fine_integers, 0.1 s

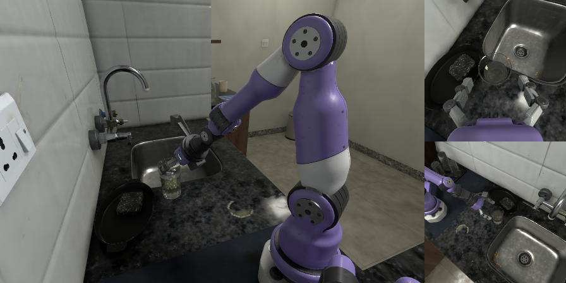R 359 -115 115, 68 -22 -70, -31 -95 0, 82. Camera 39 317 442, 38 -82 -43, -91 -42 0
35932,-11509,11474,27571,-4350,11638,8198

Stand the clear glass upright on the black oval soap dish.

37613,-12048,8574,27562,-4348,11653,8196
